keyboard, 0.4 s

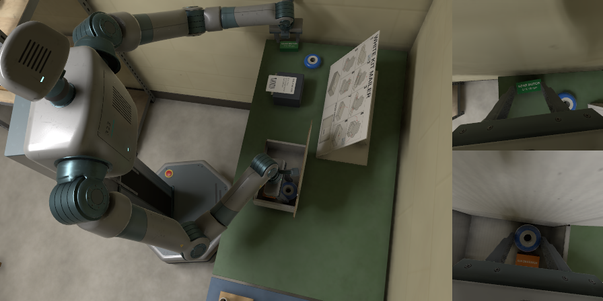R -18 1460 384, 25 97 -7, -24 0 -97, 70. L 22 1412 1033, 4 97 26, 99 0 -15, 70. Camera 1483, -16 92 35, 99 17 0

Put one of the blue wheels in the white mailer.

R> z14 L> s1 z40
